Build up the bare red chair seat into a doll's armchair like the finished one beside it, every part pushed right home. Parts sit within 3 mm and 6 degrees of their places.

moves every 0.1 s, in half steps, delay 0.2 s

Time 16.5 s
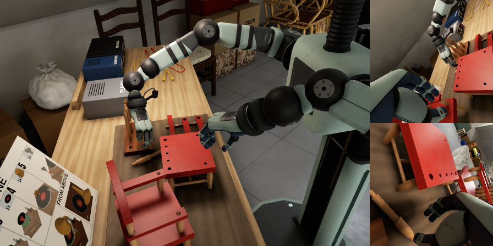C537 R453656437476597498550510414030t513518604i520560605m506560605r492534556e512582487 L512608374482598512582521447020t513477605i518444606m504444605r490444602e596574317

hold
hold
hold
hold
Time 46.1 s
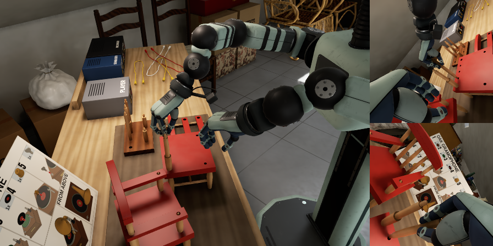C537 R477623406487599501416489446005t513528604i520543606m505547605r492535550e533580479 L512608374482598511582521447020t513477605i518444606m504444605r490444602e602569325

R502510503
R503512505
R502510503
R502510503
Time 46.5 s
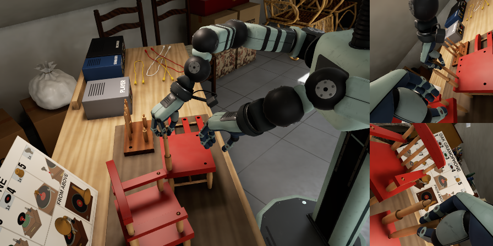C537 R477625406486599504416490446005t513528604i520543606m505547605r492535550e533580477 L512608374482598511582521447020t513477605i518444606m504444605r490444602e602569325

R504510502
R502510503
R502510503
R502508503
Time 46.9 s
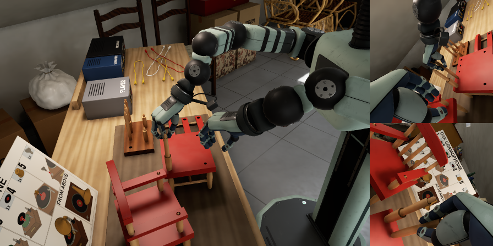C537 R477627406486599504416490446005t513528604i520543606m505547605r492535550e533582478 L512608374482598511582521447020t513477605i518444606m504444605r490444602e602569325

hold
hold
Rt500503500i501503501m500499500
Rt500501500i500501500m500499500
Rt500499500m500501500
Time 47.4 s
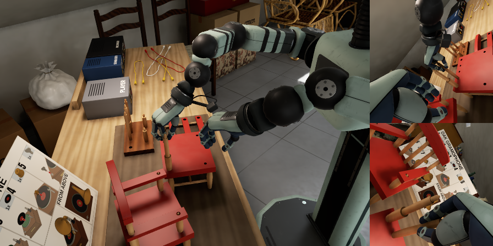C537 R477629406486599504416490446005t513528604i520543606m505547605r492535550e533583478 L512608374482598511582521447020t513477605i518444606m504444605r490444602e602569325

hold
Rt500499500i499501501m500501500
Rt500499500m500502500
Rt500495500i499504500m500505500
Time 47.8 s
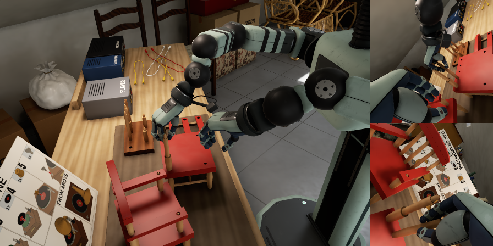C537 R477629406486599504416490446007t513527604i520545606m505548605r492535550e533583478 L512608374482598511582521447020t513477605i518444606m504444605r490444602e602569325

Rt500494500i500505499m500506500r500499502
Ri500506499r500499504
Rt500499500i501508500r500499504
Rt500501500i501507500r500500503
